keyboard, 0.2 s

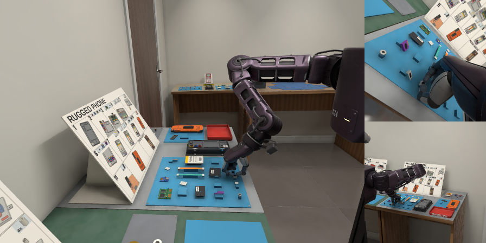R 152 402 602, 1 100 0, -100 1 9, 1, tips 14 28 91, 15 47 92, 6 36 57, -8 35 51, -18 34 46. Base. Camera 411, -1 32 95, 100 4 0

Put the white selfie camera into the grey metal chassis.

> a1 r4 x1
